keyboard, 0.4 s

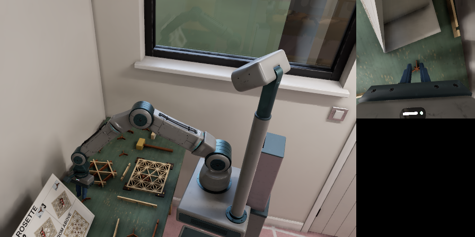R -409 1161 920, -8 98 -20, -92 1 39, 20. Base. Camera 2064, 3 59 80, 100 -5 0

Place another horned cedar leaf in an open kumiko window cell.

> a2 f12 w1
